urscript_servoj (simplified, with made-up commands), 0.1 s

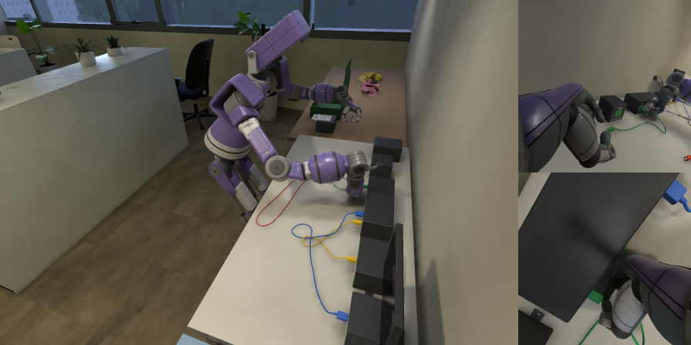R joints 68 29 -34 74 65 -92 112, 566 -139 35, 1 87 -50, 1 -50 -87, 0, tips 15 39 106, 19 53 109, 7 45 63, -10 43 56. L joints 30 57 -2 98 117 -58 -10, 464 244 142, -11 -79 -60, -94 29 -21, 9, tips 18 -30 106, 18 -64 108, 6 -44 74, -10 -40 66. Torso joints 446. Base. Camera 577 -1213 817, -33 75 -57, 93 37 -6
right: servoj([1.1949, 0.5126, -0.5892, 1.2849, 1.1381, -1.6129, 1.9572])
right: rq_move(255)
right: set_thumb([0.015, 0.039, 0.106])
right: set_index([0.019, 0.053, 0.109])
right: set_middle([0.007, 0.045, 0.063])
right: set_ring([-0.010, 0.043, 0.056])
left: servoj([0.5167, 0.9919, -0.0424, 1.7136, 2.0402, -1.0084, -0.1776])
left: rq_move(232)
left: set_thumb([0.018, -0.030, 0.106])
left: set_index([0.018, -0.064, 0.108])
left: set_middle([0.006, -0.044, 0.074])
left: set_ring([-0.010, -0.040, 0.066])
set_torso([0.446])
set_base([0.000, 0.000, 0.0000])

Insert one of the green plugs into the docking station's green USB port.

right: servoj([1.1834, 0.5208, -0.5852, 1.3074, 1.1398, -1.6111, 1.9576])
right: set_thumb([0.020, 0.058, 0.094])
right: set_index([0.023, 0.034, 0.094])
left: servoj([0.5147, 0.9920, -0.0413, 1.7141, 2.0407, -1.0082, -0.1784])
left: rq_move(231)
left: set_thumb([0.018, -0.029, 0.106])
left: set_index([0.018, -0.064, 0.107])
set_base([0.000, 0.000, 0.0002])
